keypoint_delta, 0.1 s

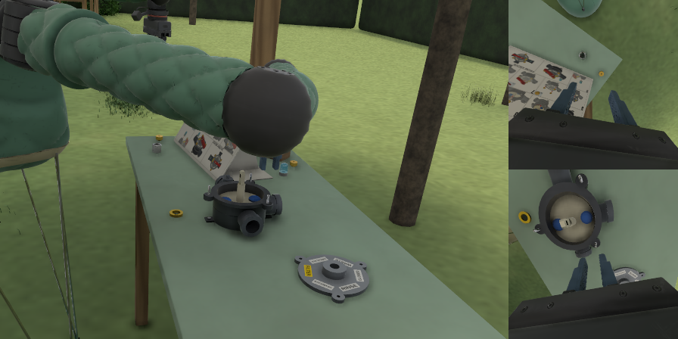R 75 416 1125, 0 100 0, 95 0 32, 23. L -305 277 1694, 0 100 0, -61 -1 79, 60. Base. Camera 596, 3 36 93, 100 -9 0

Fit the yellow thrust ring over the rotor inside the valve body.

R545500461500499499500499499 L517526444500500500500499499 B500500500
